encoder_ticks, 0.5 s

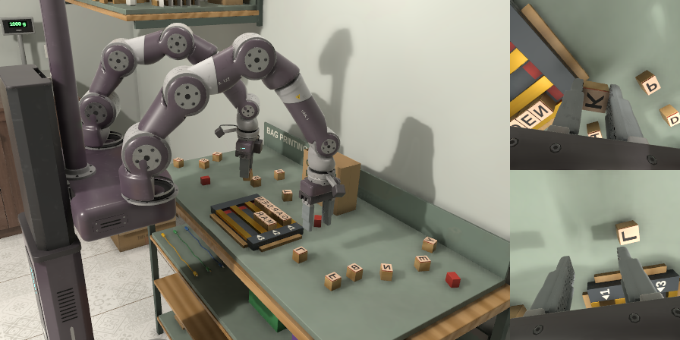R joints 21 35 16 95 0 34 -110, 450 -338 914, 0 0 -100, -100 1 0, 52. L joints -26 28 34 79 -12 41 -11, 455 26 920, 4 13 -99, 72 68 12, 29. Torso joints 721. Base. Camera -264 -1144 1526, 50 77 -40, 84 -54 2
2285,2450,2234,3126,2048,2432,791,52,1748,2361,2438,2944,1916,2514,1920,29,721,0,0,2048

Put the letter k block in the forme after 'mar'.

2284,2450,2234,3126,2048,2432,792,52,1563,2479,2373,2849,1942,2619,1621,19,721,0,0,2048
